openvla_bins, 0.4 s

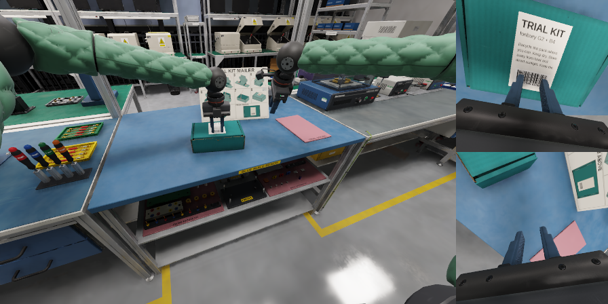R 192 -192 683, -4 53 85, 6 -85 53, 30. L -47 -102 711, 1 79 61, 99 -8 9, 30. Base. Head -8 38. Camera 456, 0 -78 -62

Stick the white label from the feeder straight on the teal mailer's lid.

128 128 129 127 128 128 68 128 110 118 128 128 128 70 128 128 128 128 128
